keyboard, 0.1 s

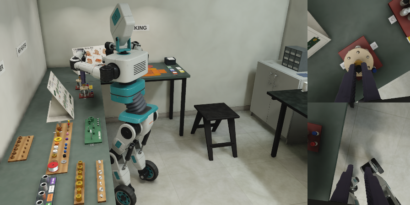R -363 717 2257, 0 100 0, 96 0 29, 26. L -598 769 2233, 0 100 0, 22 0 97, 13. Base. Camera 899, 0 39 92, 100 -1 0

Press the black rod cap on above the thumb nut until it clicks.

L> r3 z10
